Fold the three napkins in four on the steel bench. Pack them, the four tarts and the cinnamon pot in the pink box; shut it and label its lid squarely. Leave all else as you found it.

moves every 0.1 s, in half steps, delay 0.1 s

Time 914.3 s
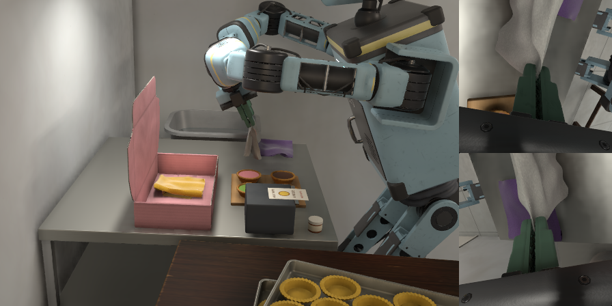C521 R516615645543589484410544505003e535546716 L515615619544589509590456496003e516558541

hold
hold
R500502502
R502506502501500496500 L500506498499502496500
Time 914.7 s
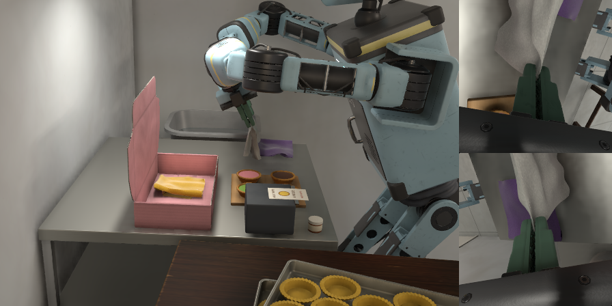C521 R516616645543589484410544505003e535546716 L515615619544589509590456496003e516558541

R502512502500500492500e493506492 L500512498500502492500
R500516500500500490500 L498518500499500487500
R496518499501500488500 L496518499499500487500
R496518501501498488500 L496518499498500489500
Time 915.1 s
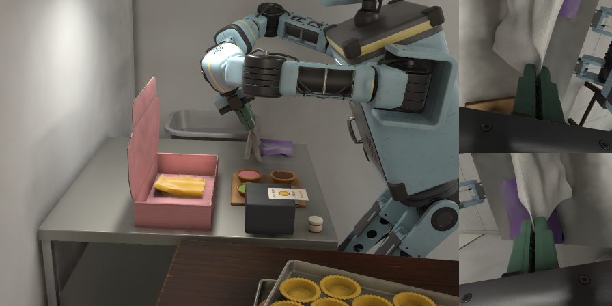C521 R516618645548586484413549505003e533548714 L515618619550586508587450496003e515561542

R495516503500500490500 L496518499500500490500
R491514502499500494500 L492514500
R487510501499500496500 L488510499499500496500
R482508500 L482508500
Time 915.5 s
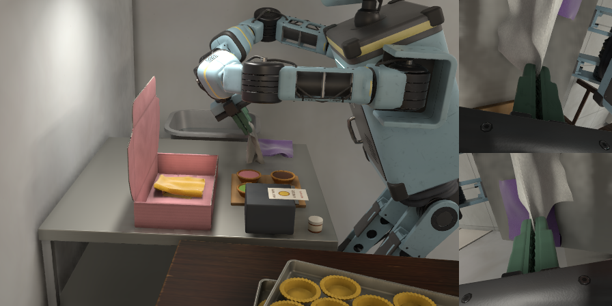C521 R515622646554583483417555504003e531552712 L513622619555583508583445496003e515566545

R477508501500500498500 L477508501500500498500
R475508503 L473508500500500498500e500502518
R473508502500500498500 L471508500
R473506502500500498500 L473508500498500498500
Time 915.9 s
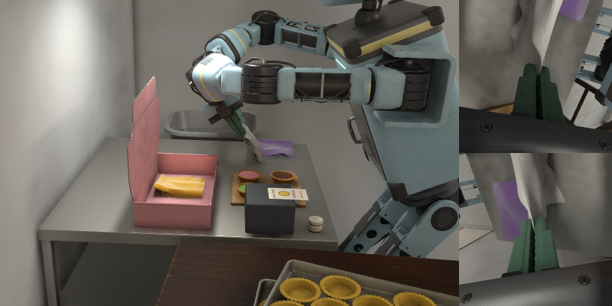C521 R510623646555582483417556504003e529554710 L509623619557582508582443496003e515567547

R475506503500500498500 L475510501
R475508501e492502482 L475508501
R477508501502500502500 L476508499499500504500
R477508501501500506500 L476508499501500506500
